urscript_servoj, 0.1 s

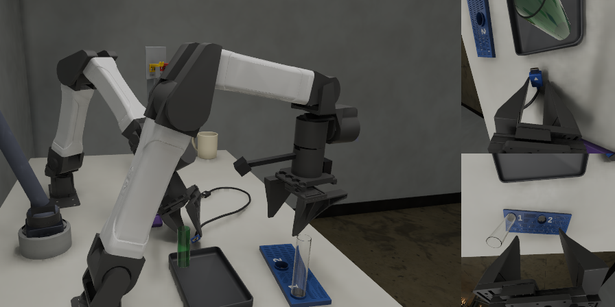R joints 0 23 77 79 88 0, 395 -294 120, 2 3 -100, -1 100 3, 75. L joints 59 19 116 12 98 116, 288 -113 23, 39 -39 -84, -75 40 -53, 31. Camera -11 -821 432, 46 84 -27, 88 -47 4
servoj([0.0022, 0.4020, 1.3404, 1.3825, 1.5408, -0.0070]) # right
rq_move(0) # right
servoj([1.0316, 0.3396, 2.0219, 0.2154, 1.7057, 2.0231]) # left
rq_move(149) # left

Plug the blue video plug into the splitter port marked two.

servoj([1.0543, 0.3252, 2.0488, 0.1997, 1.7048, 2.0340]) # left
